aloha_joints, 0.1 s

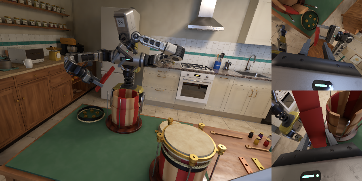R joints 86 35 -86 75 142 -91 -82, 431 -80 252, -53 64 -56, 81 58 -11, 54. L joints 115 38 -80 115 107 -70 120, 383 12 389, 26 -51 -82, 53 -63 56, 42. Torso joints 475. Base. Camera 1272 341 572, -91 -19 -36, -23 97 8
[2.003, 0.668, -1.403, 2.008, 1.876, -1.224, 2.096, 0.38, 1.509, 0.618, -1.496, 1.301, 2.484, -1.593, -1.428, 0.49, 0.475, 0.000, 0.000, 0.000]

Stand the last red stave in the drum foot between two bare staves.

[1.988, 0.653, -1.416, 2.007, 1.851, -1.207, 2.106, 0.38, 1.509, 0.618, -1.496, 1.300, 2.484, -1.593, -1.429, 0.40, 0.475, 0.000, 0.000, 0.000]
